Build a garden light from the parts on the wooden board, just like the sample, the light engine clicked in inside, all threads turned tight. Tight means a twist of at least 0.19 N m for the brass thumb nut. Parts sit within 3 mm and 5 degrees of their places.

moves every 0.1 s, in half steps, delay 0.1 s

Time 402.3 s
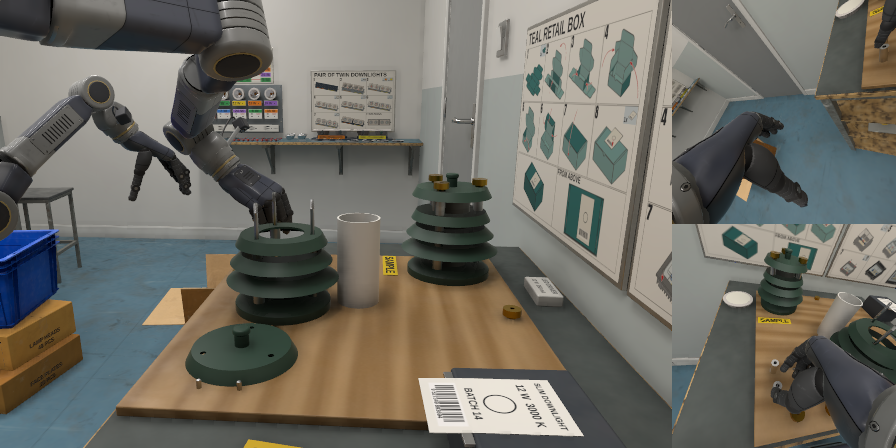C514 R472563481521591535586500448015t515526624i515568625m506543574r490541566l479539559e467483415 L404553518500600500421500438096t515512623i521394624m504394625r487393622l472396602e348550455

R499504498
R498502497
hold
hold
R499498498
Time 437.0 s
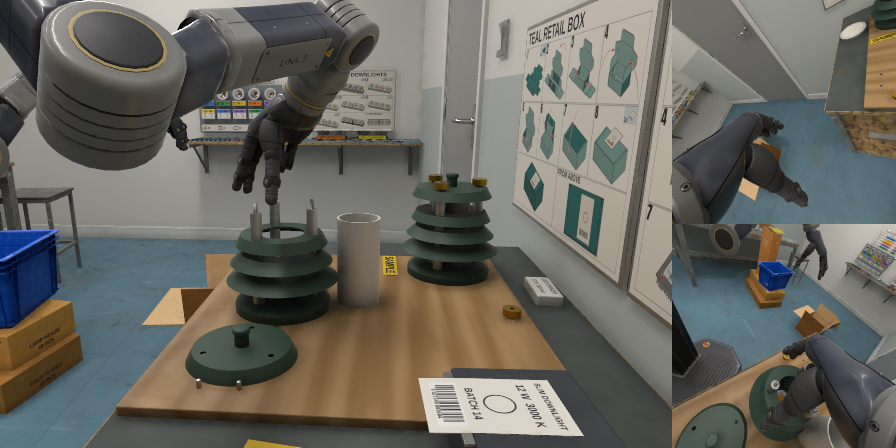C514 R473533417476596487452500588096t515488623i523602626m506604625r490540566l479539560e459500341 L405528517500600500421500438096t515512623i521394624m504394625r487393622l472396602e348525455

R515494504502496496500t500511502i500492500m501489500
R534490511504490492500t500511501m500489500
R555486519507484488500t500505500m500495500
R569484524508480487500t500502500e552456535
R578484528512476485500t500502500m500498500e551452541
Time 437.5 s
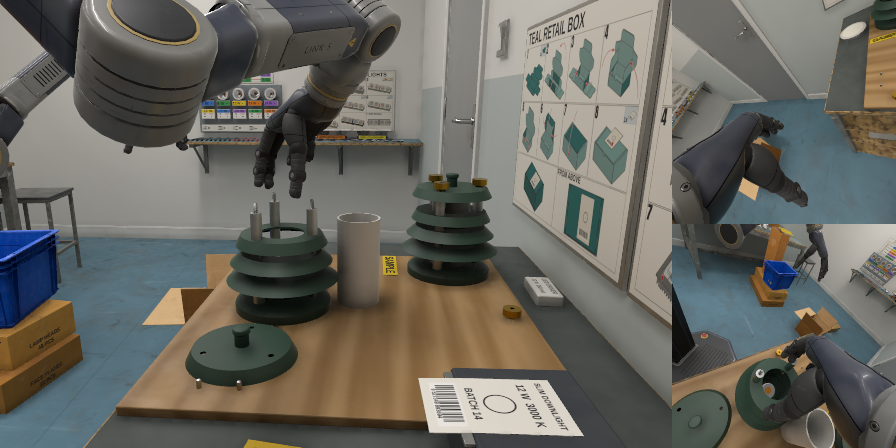C514 R483531421483598488444500583080t515498624i523593626m506594625r490540566l479539560e464496345 L405528517500600500421500438096t515512623i521394624m504394625r487393622l472396602e348525455

R581486528513476484500t500510501i500497500m500494500r500500499l500500499e546454548
R580496526512476485500t500502500i500499500m500498500r500500501l501500500
R576514524512478485500t500510500i500494500m500496499r500500498l500500498
R559538521511482488500t500496499i500502500m500504500r500500501l500500501
R539556512507488493500
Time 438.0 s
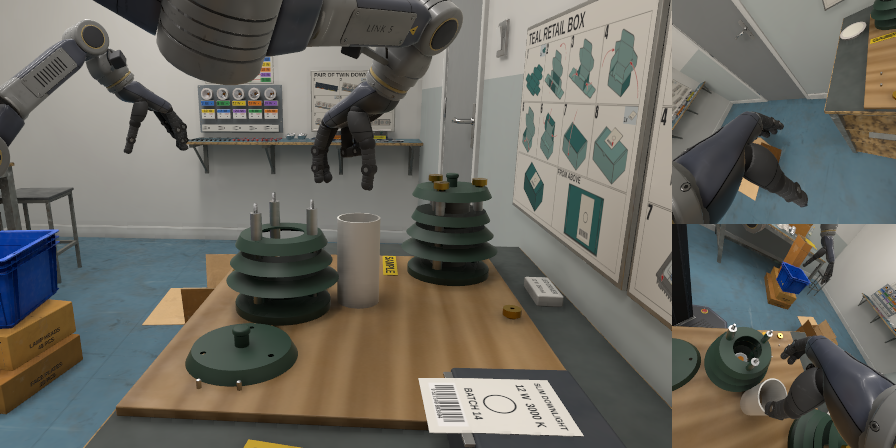C514 R505531429497600498427500568068t515506625i523589626m506589625r490540565l479539558e476485359 L405528517500600500421500438096t515512623i521394624m504394625r487393622l472396602e348525455

R518552505504494495500
R504538499m500501500
R499520498
R497506499
hold
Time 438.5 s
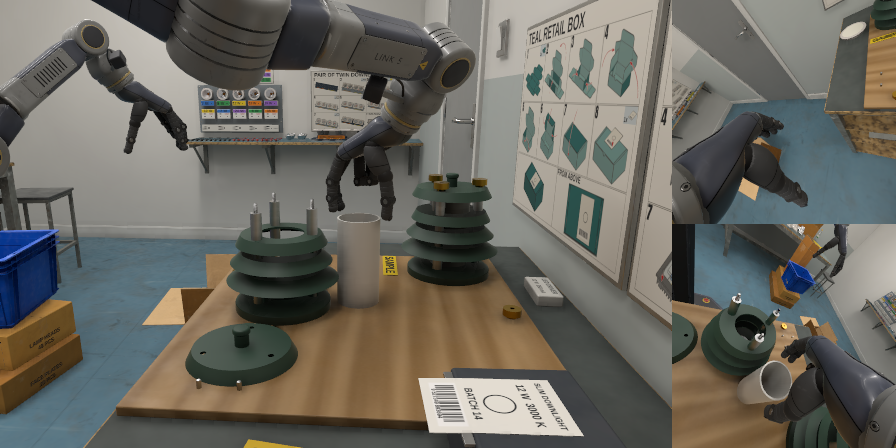C514 R510542430500600500424500565078t515500624i523593626m506593625r490540566l478539560e476486365 L405528517500600500421500438096t515512623i521394624m504394625r487393622l472396602e348525455

R497500499
hold
hold
hold
R494512502
R493528504
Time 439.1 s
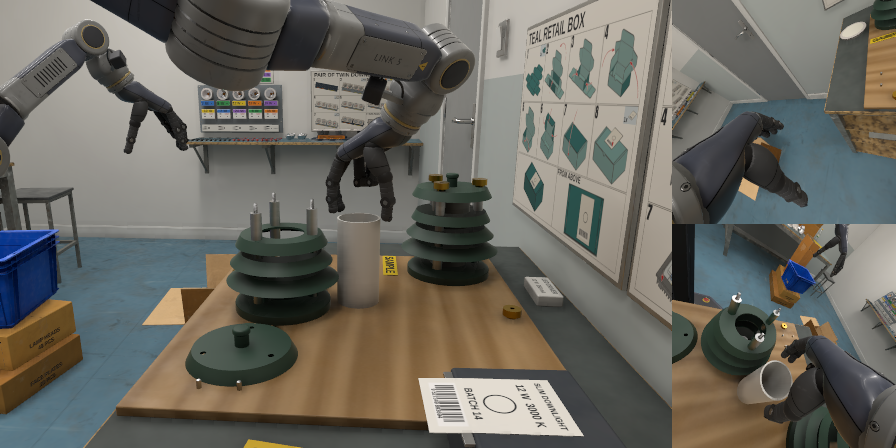C514 R510542430500600500424500565078t515500624i523593626m506593625r490540566l478539560e476486365 L405528517500600500421500438096t515512623i521394624m504394625r487393622l472396602e348525455

R495532503
R497528499
R497516499500500500500
hold
hold
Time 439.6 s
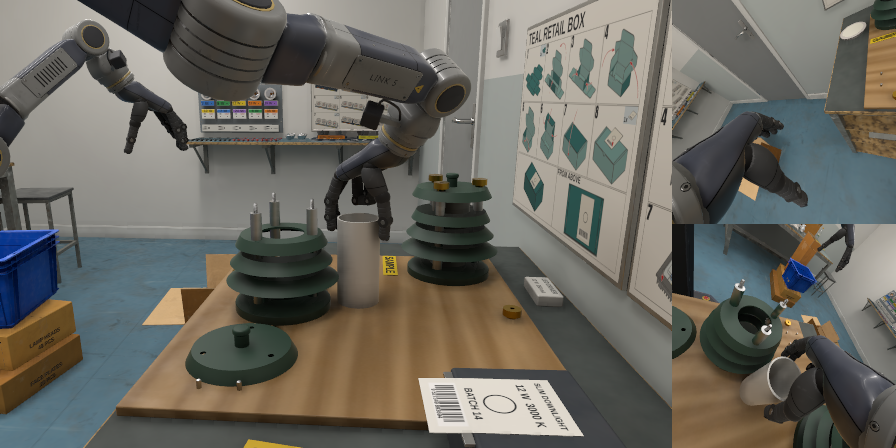C514 R509550431500600500424500565078t515500624i523593626m506593625r490540566l478539560e475488367 L405528517500600500421500438096t515512623i521394624m504394625r487393622l472396602e348525455

hold
R498498497t500506500i500497500m500495500
hold
Rt500506500i500497500m500495500
Rt500506500i500497500m500495500
Rt500505500i500496500m500495500
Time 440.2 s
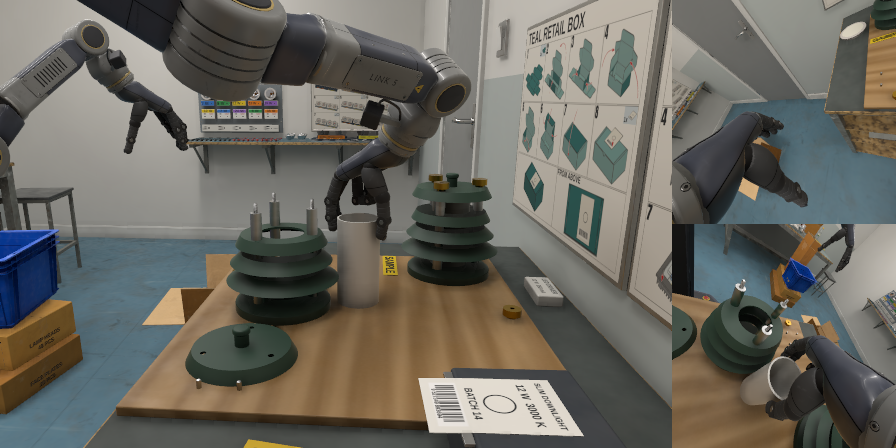C514 R509549431500600500424500565068t515506624i523590626m506588625r490540566l478539560e474488367 L405528517500600500421500438096t515512623i521394624m504394625r487393622l472396602e348525455

Rt500505500m500495500
Rt500500501i500496500m500495500
Ri500496500m500500499
Ri500496500m500501500
Rt500498500i500496500
Rt500500499i500499500m500498500
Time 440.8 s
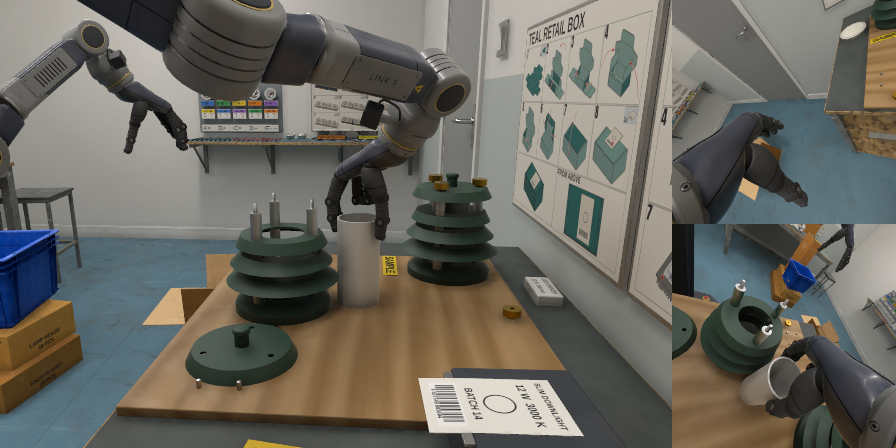C514 R509549431500600500424500565062t515507625i523584626m506585625r490540566l478539560e474488367 L405528517500600500421500438096t515512623i521394624m504394625r487393622l472396602e348525455

Rt500508499i500497499m500494499r500500498l501500498
Rt501515499i500494499m500492498r500500497
Rt501516500i500492500m500492499l501500497
R497486499t501518499i499489500m500489499r500500497l501500497e506490498
R497464499r500500497e510484493
R497438499i499490499r500500497l501500497e512480490
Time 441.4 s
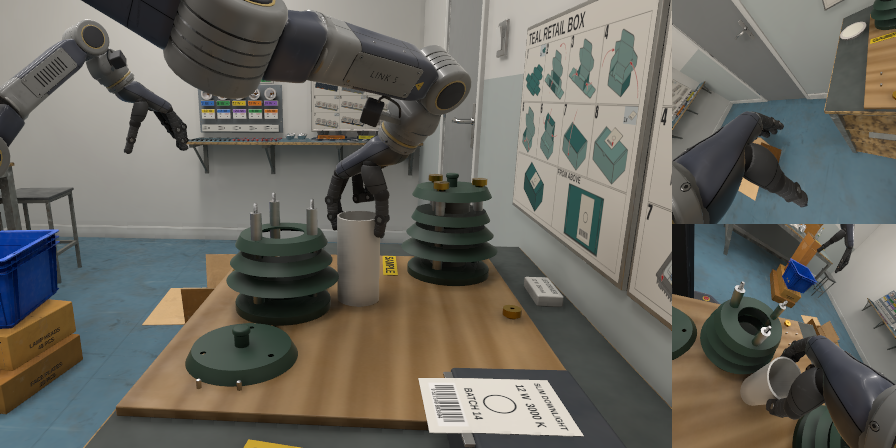C514 R509548431500600500424500565058t515509625i524582626m506582625r490540563l479539556e475488367 L405528517500600500421500438096t515512623i521394624m504394625r487393622l472396602e348525455

R497416499t501518498r500500497e513476487
R496404498e516470487
R493398497m500491498r500501497l500501498e517466489
R486398497501500502500e514466488
R478400493502498503500
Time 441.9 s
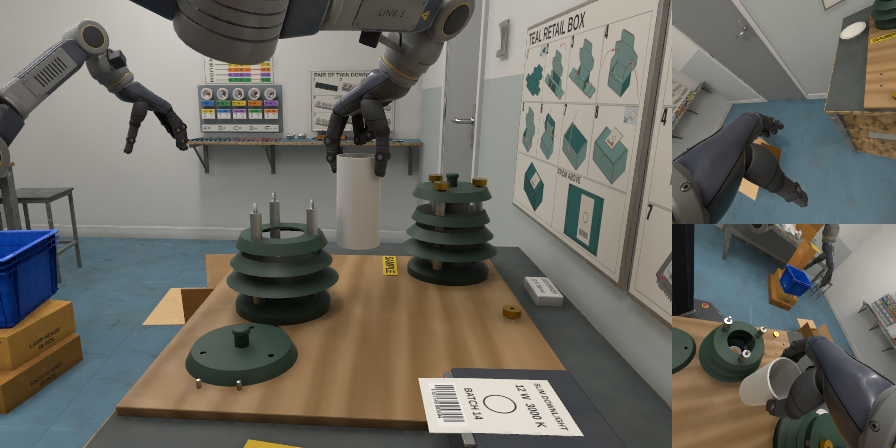C514 R508523430500600500424500565058t515508625i524581626m506581625r490540558l479540553e478481362 L405528517500600500421500438096t515512623i521394624m504394625r487393622l472396602e348525455

R465406490503496505500r499501498l500501499
R450414485504496507500
R436428480506494508500e498488461
R421444475508492512500r500502499l500501499e495488448
R422478477508494512500e487500448
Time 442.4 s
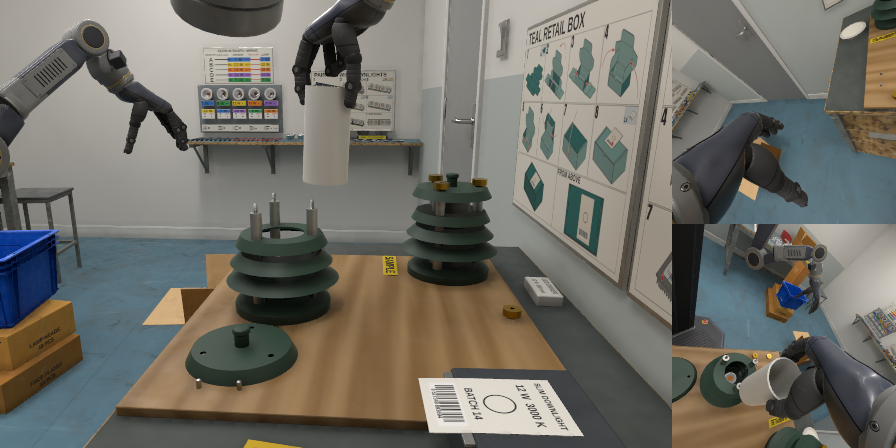C514 R495500427495600505422493562058t515508624i524581626m506581625r490542557l479541551e479476354 L405528517500600500421500438096t515512623i521394624m504394625r487393622l472396602e348525455

R437526481506496508500e480522458
R459562489504496507500e476538475
R483578497e478540493
R497572499e484532501
R497554499
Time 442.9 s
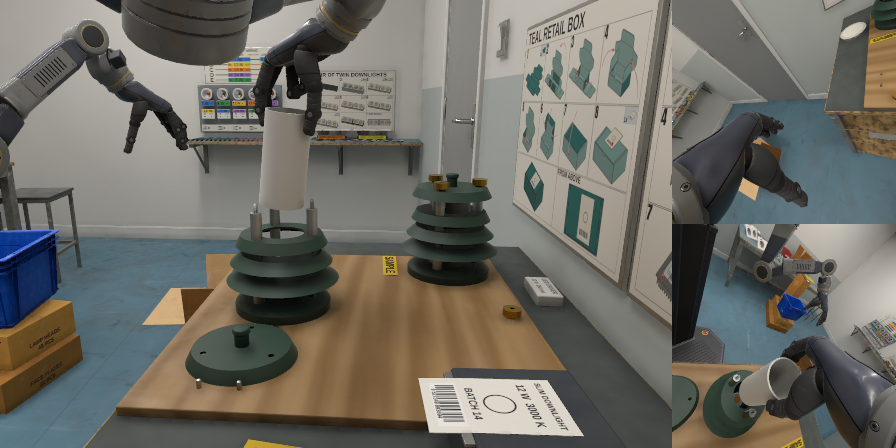C514 R484512423489599508420486559058t515508624i524581626m506581625r490543556l478542551e474482345 L405528517500600500421500438096t515512623i521394624m504394625r487393622l472396602e348525455

R497532499
R497514499
hold
hold
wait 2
R496502501
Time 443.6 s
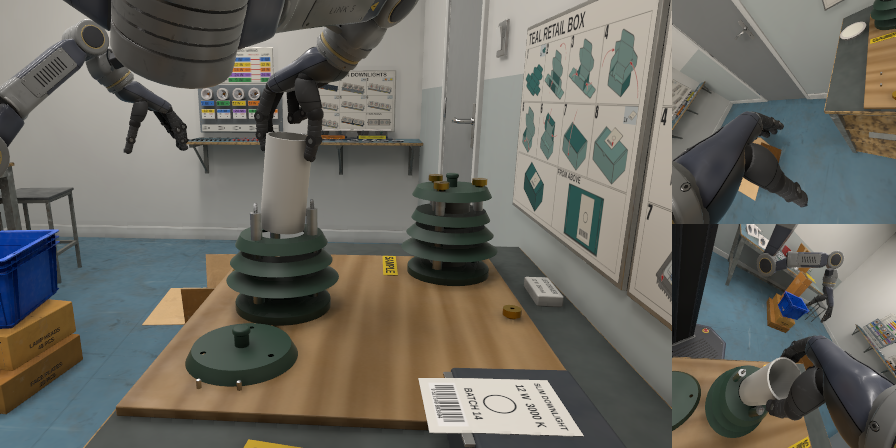C514 R484518423489599508420486559058t515508624i524581626m506581625r490543556l478542551e472486345 L405528517500600500421500438096t515512623i521394624m504394625r487393622l472396602e348525455

R492506503
R493506504
R497504502
R497504499
R499504498
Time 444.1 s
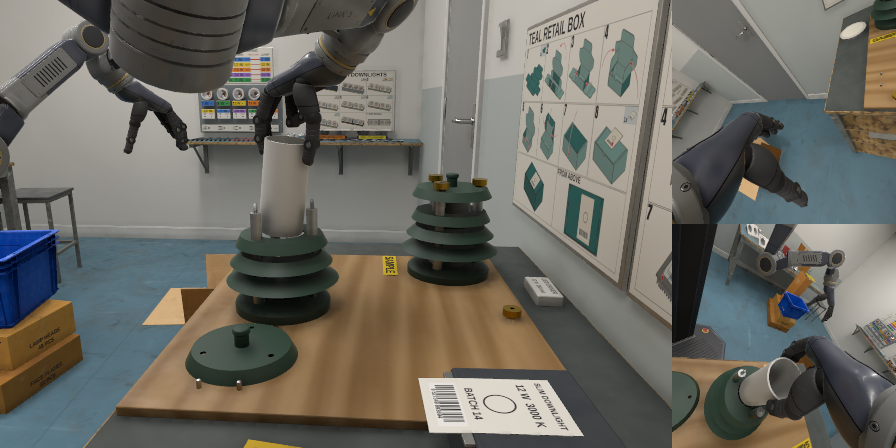C514 R483520424489599508420486559058t515508624i524581626m506581625r490543556l478542551e471487345 L405528517500600500421500438096t515512623i521394624m504394625r487393622l472396602e348525455

R502500496
R504500495
R502500496
R499502498
R496506501499500498500
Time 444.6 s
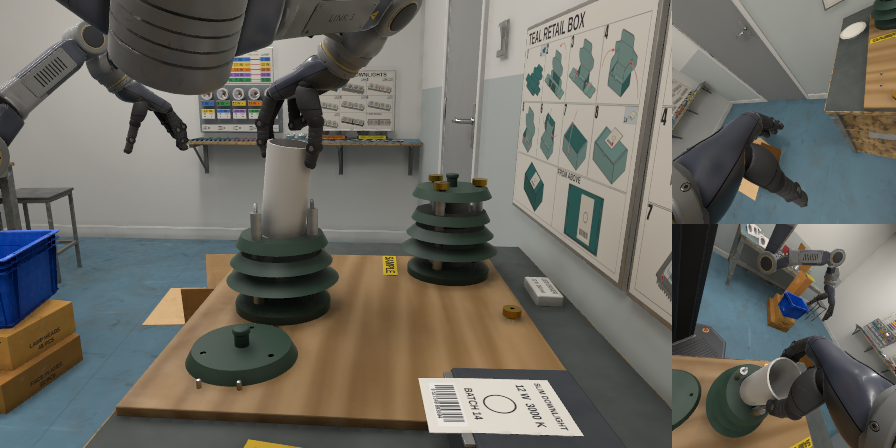C514 R484521423489599508420486559058t515508625i524581626m506581625r490543556l478542551e471487345 L405528517500600500421500438096t515512623i521394624m504394625r487393622l472396602e348525455

R492508503497500495500
R486506507493500490500
R482506512490500488500
R482504512491500487500
R484500508492500488500
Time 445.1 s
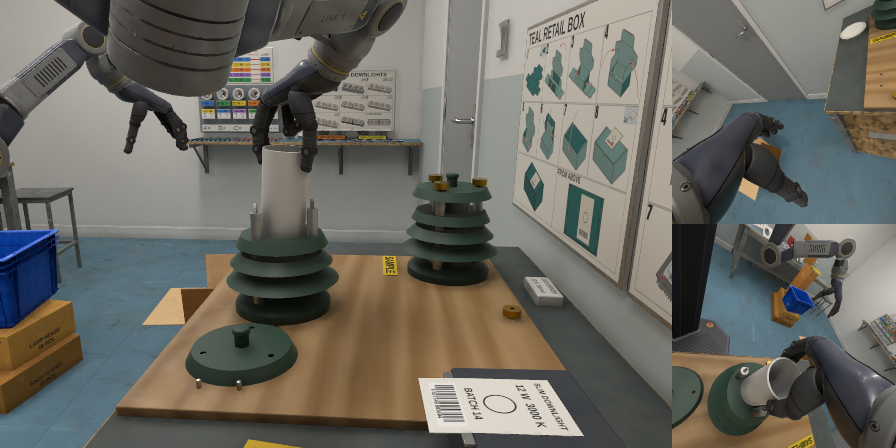C514 R482523425495600504420493559058t515508624i524581626m506581625r490543556l478542551e471487346 L405528517500600500421500438096t515512623i521394624m504394625r487393622l472396602e348525455

R491500504496500493500
Re506492501
hold
R497498499
hold
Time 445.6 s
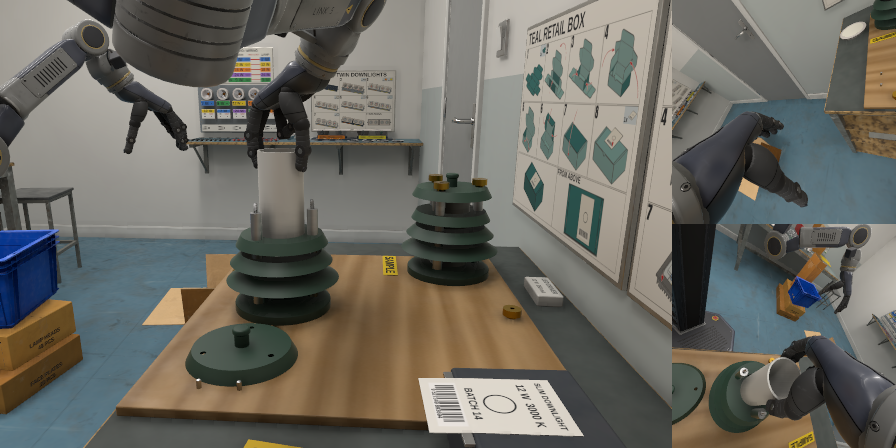C514 R480524426500600500419500559058t515508624i524581626m506581625r490543556l478542551e472486346 L405528517500600500421500438096t515512623i521394624m504394625r487393622l472396602e348525455

hold
hold
R496508498
R496516498
R497512499
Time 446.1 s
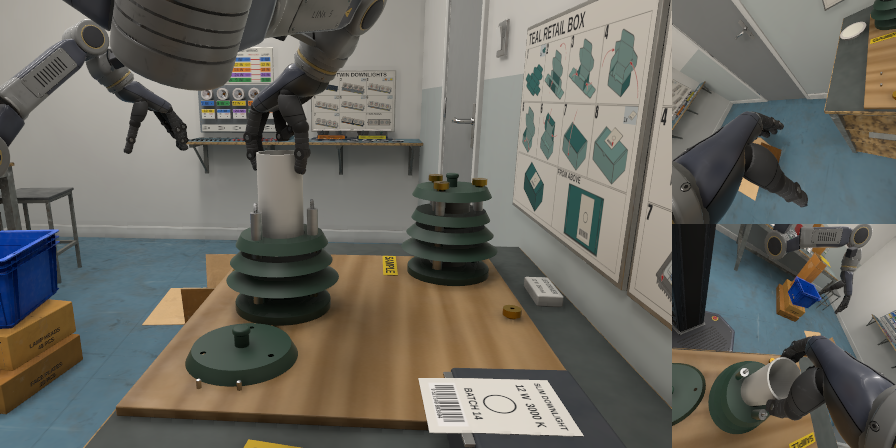C514 R480525426500600500419500559058t515508624i524581626m506581625r490543556l478542551e472486346 L405528517500600500421500438096t515512623i521394624m504394625r487393622l472396602e348525455

R497506499
R497504499
R499504498
R499506498
R497508499
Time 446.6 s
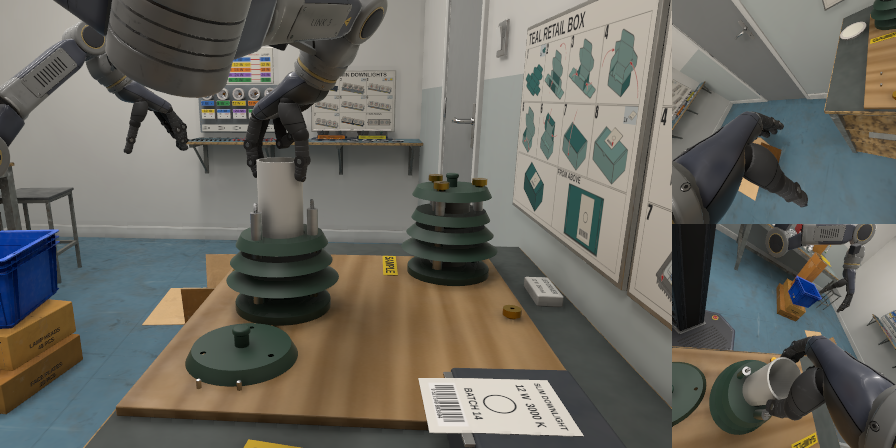C514 R480527426500600500419500559058t515508624i524581626m506581625r490543556l478542551e471488346 L405528517500600500421500438096t515512623i521394624m504394625r487393622l472396602e348525455

R497508499
R497508499
R497506499
R497504499
hold
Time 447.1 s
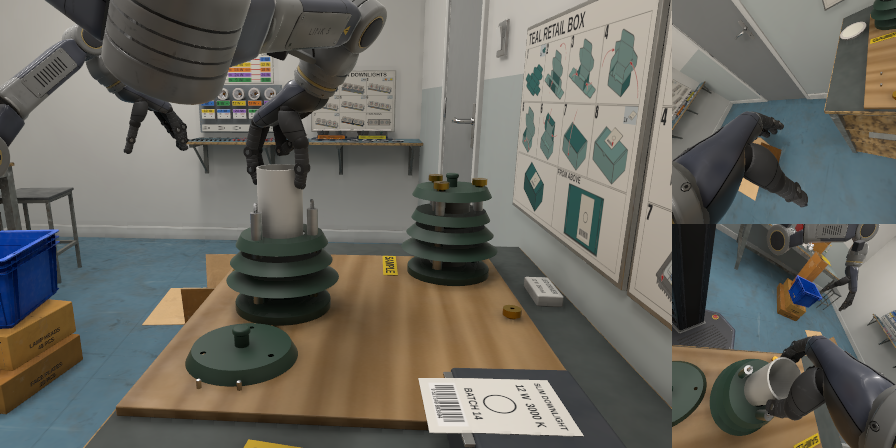C514 R480530426500600500419500559058t515508624i524581626m506581625r490543556l478542551e470489346 L405528517500600500421500438096t515512623i521394624m504394625r487393622l472396602e348525455

hold
hold
R500510500t500519498m501491498
R500522500
R500518500
R499506498
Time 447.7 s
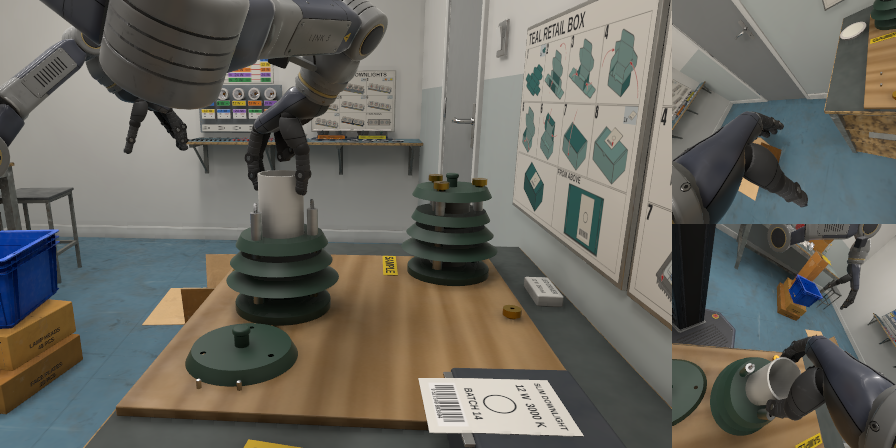C514 R480533426500600500419500559058t515508624i524581626m507581625r490543556l478542551e470490346 L405528517500600500421500438096t515512623i521394624m504394625r487393622l472396602e348525455

R497502499
R497504499
R497506499
R497508499
R499510498
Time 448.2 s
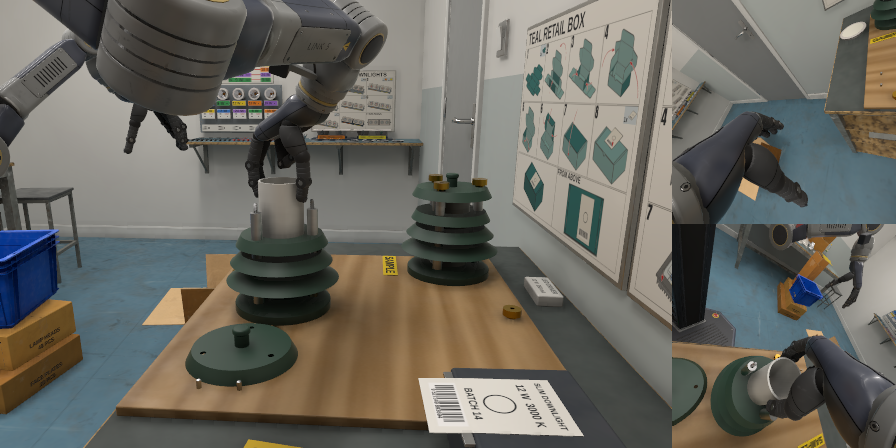C514 R480535426500600500419500559058t515508624i524581626m507581625r490543556l478542551e469491346 L405528517500600500421500438096t515512623i521394624m504394625r487393622l472396602e348525455

R499510498
R497506499
R497502499
R497500499499500498500t502519498i498491499
hold
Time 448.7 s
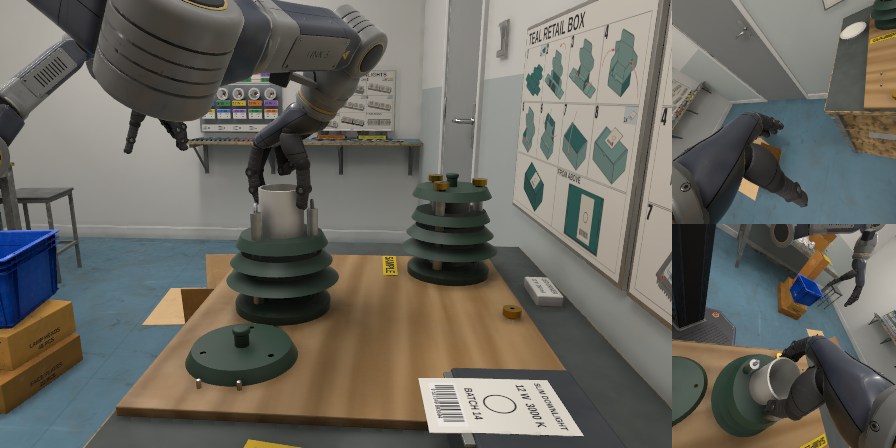C514 R480537426500600500419500559058t515508624i524581626m507581625r490543556l478542551e469492346 L405528517500600500421500438096t515512623i521394624m504394625r487393622l472396602e348525455

hold
R500512500
R500526500e499502503
R497530499
R497524499
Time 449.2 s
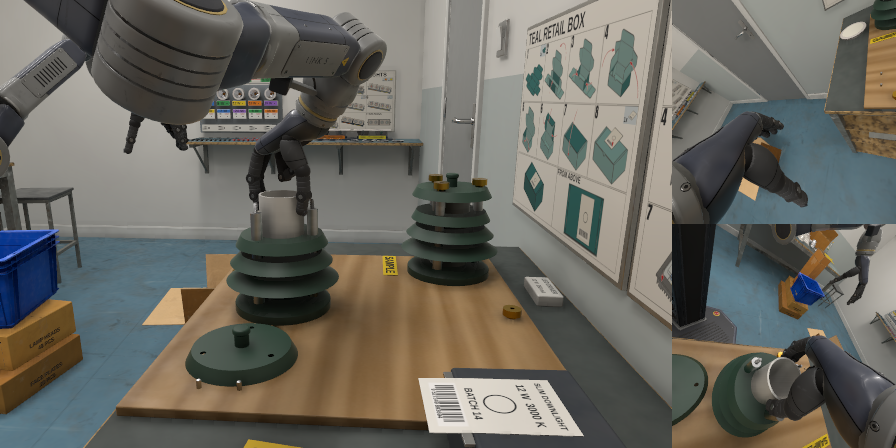C514 R480540426500600500419500559058t515508624i524581626m507581625r490543556l478542551e468492347 L405528517500600500421500438096t515512623i521394624m504394625r487393622l472396602e348525455

R497516499
R497508499
R499504498
hold
hold
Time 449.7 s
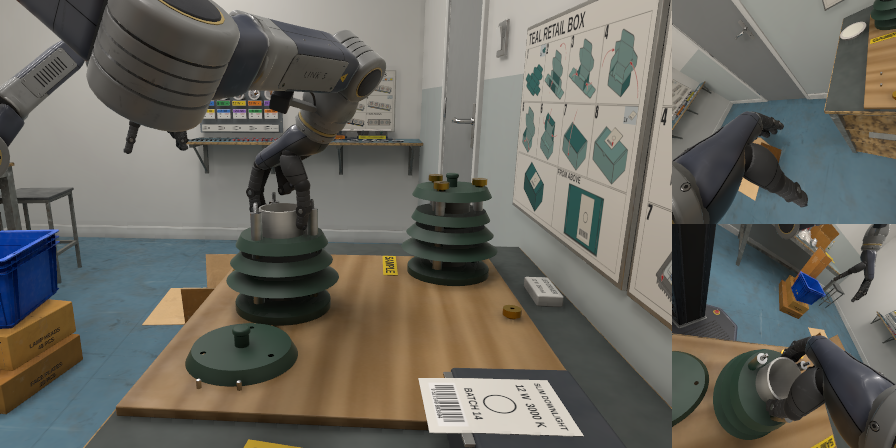C514 R480545426500600500419500559058t516508624i524581625m507581625r490543556l478542551e467494347 L405528517500600500421500438096t515512623i521394624m504394625r487393622l472396602e348525455

Rt500510500i499495500m500495499
Rt500499500i500499500m500499500
Rt500498500i500501500m500501500
Rt500497500i500503500m500503500
Rt500497500i500504500m500504500
Rt500495500i500507500m500508500r500499502l500499501
Rt500498500m500506500r500497503l501497503
Rr500499505l501498505
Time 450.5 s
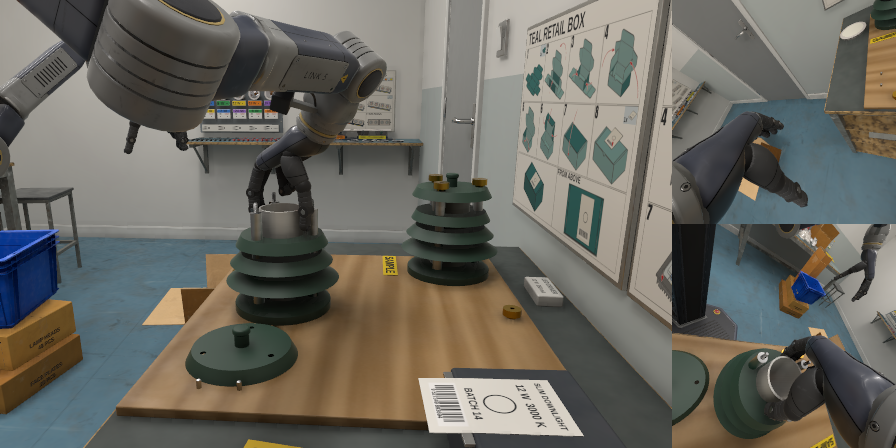C514 R480545426500600500419500559071t515502624i524588626m507588625r490542557l478541551e467494347 L405528517500600500421500438096t515512623i521394624m504394625r487393622l472396602e348525455

R497490499r500499503
R497476499r500500502l500500502
R497462499r500500503l500500503
R497452499r500501504
R497452499l500500503
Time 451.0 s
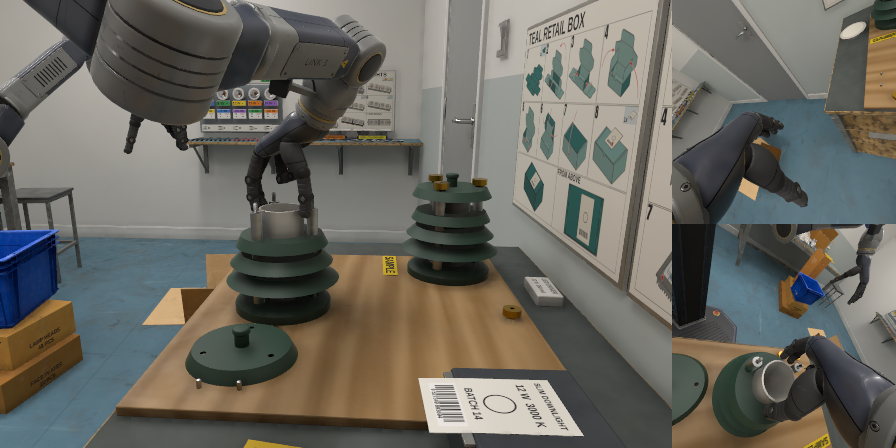C514 R480539426501600500419500559072t515503624i524590626m507590625r490541562l479539557e468493346 L405528517500600500421500438096t515512623i521394624m504394625r487393622l472396602e348525455

R497460499r500500502
R497476499e510486501
Rr500499501
hold
Rr500499501
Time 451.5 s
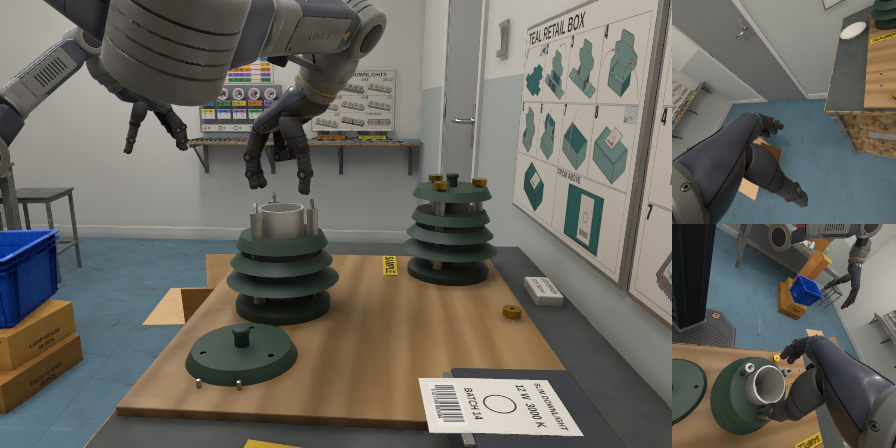C514 R480532426501600500419500559072t515503624i524590626m507590625r490541566l478539559e470489346 L405528517500600500421500438096t515512623i521394624m504394625r487393622l472396602e348525455

hold
R496496486500506500500t500509500i500492500m499492500
R491492465500518500500t500512500i500489500m499488500
R484490439500530500500t500512500i500489500m500488500
R479486413500540500500t500511500i500489500m500489500
R476486398500548500500t500501500i500499500m500499500e407524406
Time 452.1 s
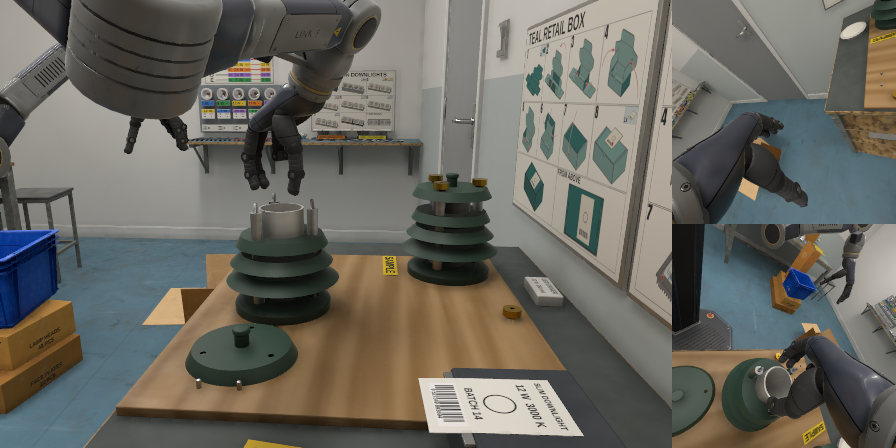C514 R479531419501600500428501569051t515513624i524580626m506579625r490540566l478539559e464492337 L405528518500600500421500438096t515512623i521394624m504394625r487393622l472396602e348525455

R474492395501550502500t500507499i499496499m500497499r500500498l501500499e389524412
R475514404499548503500t500503500i500497500m500497500r499500500l501500501e380530435
R479546418498542501500r500500501e380534460
R486564439498530501500t500503500i500498500m500498500r500500501l500500501
R492564467498516501500t500511498i499494499m500495499r500500497l500500498e439516495
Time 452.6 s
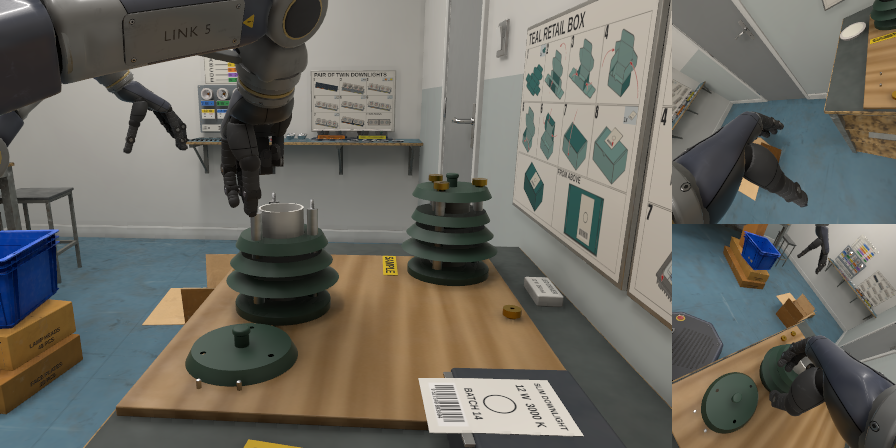C514 R473534392500600501465500594037t516521624i524573626m506573625r490540566l479539560e433500317 L405528517500600500421500438096t515512623i521394624m504394625r487393622l472396602e349525455

R495562484500506500500t499500500i500499500m501500500r500500499l500500499e488464464
R495568489500504500500i500501500m500501500l500500501e516436448
R498582489l500500501e523450466
R498586497r500500501e527470487
R499570498e526480495
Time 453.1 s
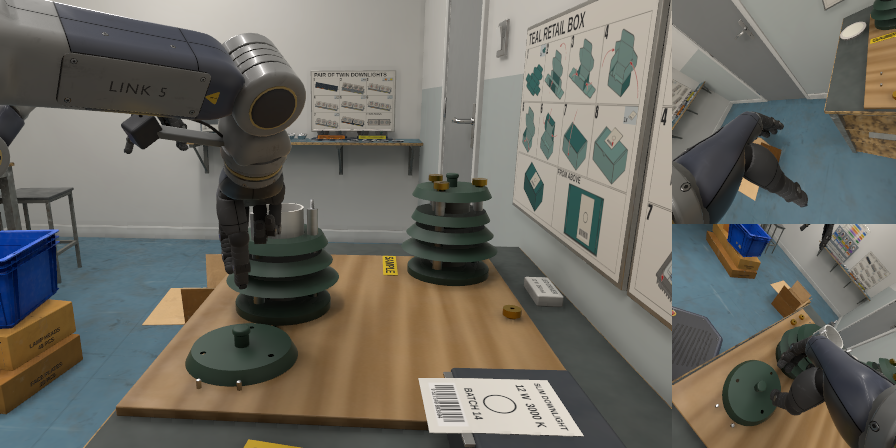C514 R472554387499600500473500596035t515522624i523572625m506572625r490540565l479539560e429494309 L405528517500600500421500438096t515512623i521394624m504394625r487393622l472396602e349525455

R499544498499500498500e521486498
R497520499e515488497
R497506499e511490495
Re505494497
hold
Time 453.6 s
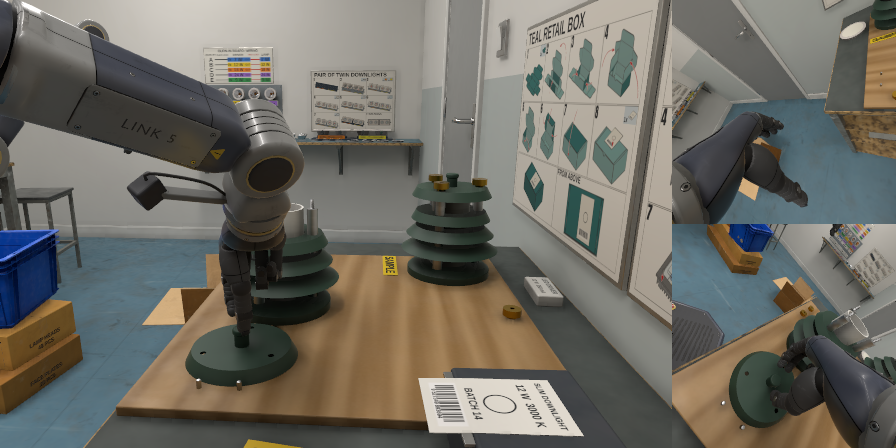C514 R472565387500600500473500596036t514521624i523572625m506572625r490540566l479539559e434490308 L405528517500600500421500438096t515512623i521394624m504394625r487393622l472396602e349525455

hold
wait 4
R497498502
hold
R498500501
hold
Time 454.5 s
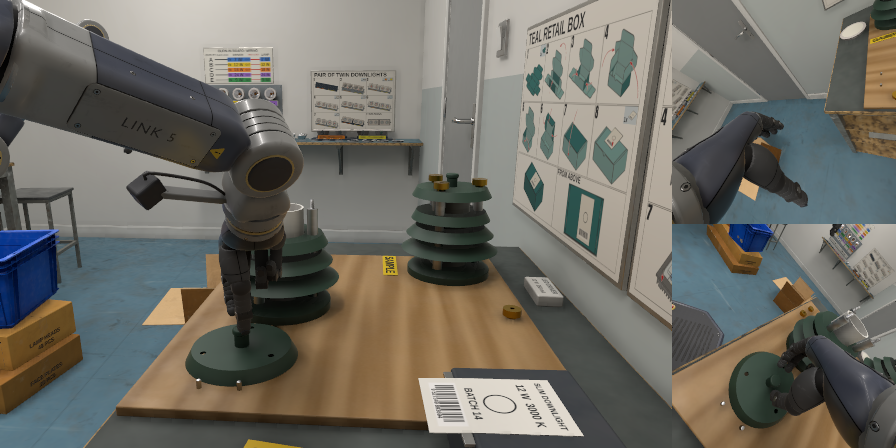C514 R472565387500600500473500596036t514521624i523572625m506572625r490540566l479539559e434489308 L405528517500600500421500438096t515512623i521394624m504394625r487393622l472396602e349525455

hold
R498508501
R497522502
R495530503502502499500
R497530502
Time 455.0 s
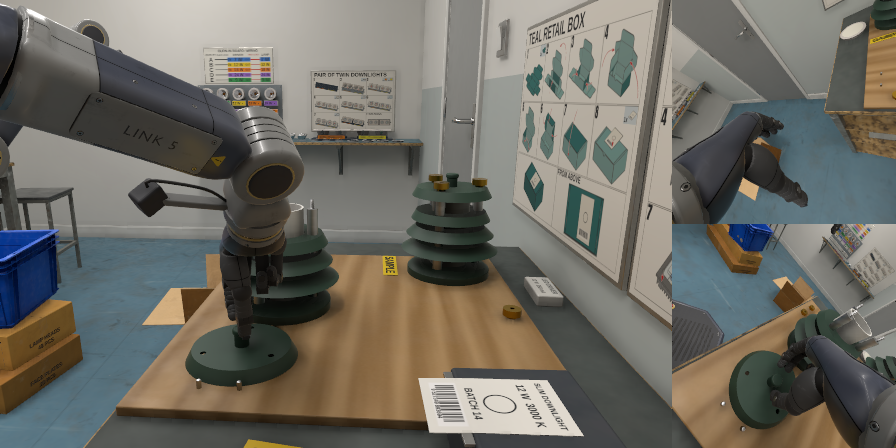C514 R472568387500600500473500596036t514521624i523572625m506572625r490540566l479539559e434491309 L405528517500600500421500438096t515512623i521394624m504394625r487393622l472396602e349525455

R497520499500500500500
hold
hold
Rt501505500i500496500m500496500
R500502500
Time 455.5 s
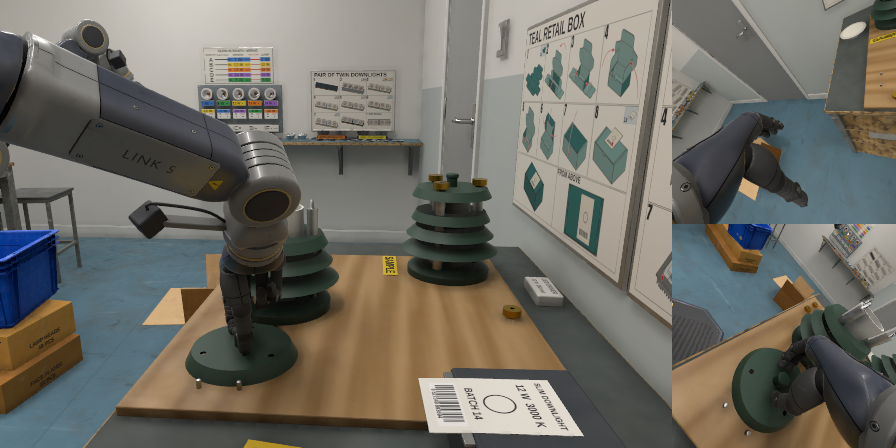C514 R472572388500600500474500597036t514521624i523572625m506572625r490540566l479539559e434493310 L405528517500600500421500438096t515512623i521394624m504394625r487393622l472396602e349525455

Rt501505500i500496500m500496500
Rt500506500i500496500m500496500
Ri500496500m500496500
Rt500506499i500496500m500496500
Rt500507499i500496500m500496500
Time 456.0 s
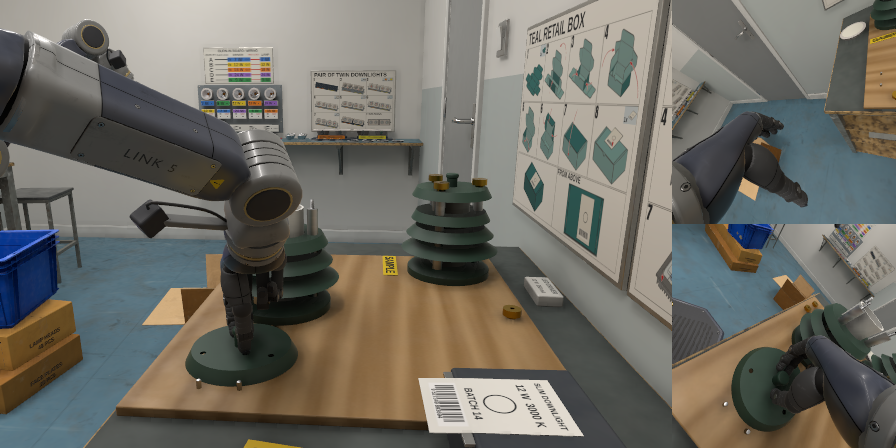C514 R472572387500600500474500597026t515524625i523565625m506565625r490540566l479539559e434493311 L405528517500600500421500438096t515512623i521394624m504394625r487393622l472396602e349525455

Ri500496500m500496500
Rt500505500i500496500m500496500
Rt500505500i500495500m500496500
Rt500505500i500495500m500496500
Rt500506500i500495500m500496500
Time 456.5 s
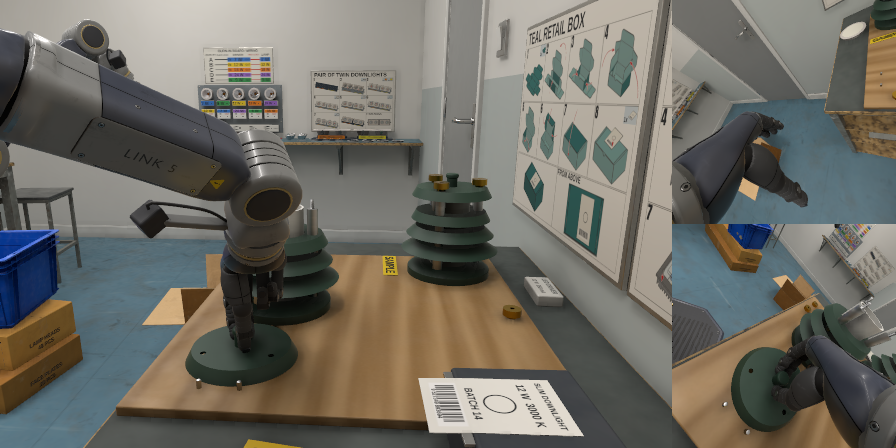C514 R472572387500600500474500597015t515529625i524559626m506559625r490540566l479539559e434493311 L405528517500600500421500438096t515512623i521394624m504394625r487393622l472396602e349525455

Rt500506500i500500499m500496501
Rt500502499i500501499m500496500
Rt500505498i500497499m500499499
Rt501516495i499491498m500495497r500500498l500500499
Rt502526491i497486496m499491495r500500497l501500497
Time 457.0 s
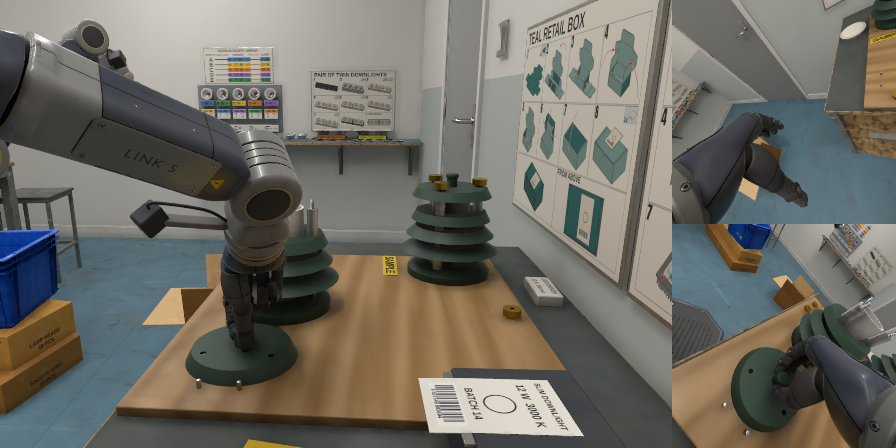C514 R472572388500600500474500597012t515530625i524558625m506556625r490540566l478539559e434493311 L405528517500600500421500438096t515512623i521394624m504394625r487393622l472396602e349525455

Rt503531488i497485494m499488493
R497496499i497485494r500500497l501501497
R497476499i497485494r500500497
R497448499l500500498e505472482
R497420499i495484493r500500497l500500498e509460477
